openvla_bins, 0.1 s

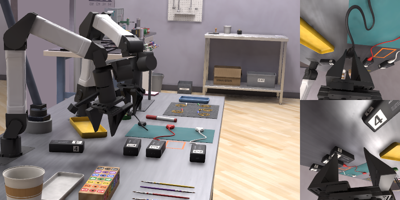R -149 99 1615, 16 91 38, -75 -14 65, 75. L -68 47 1877, -13 96 -23, 96 6 -27, 19. Camera 484, 3 -98 -19

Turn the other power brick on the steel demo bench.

116 127 129 121 149 138 254 128 128 128 128 128 128 31
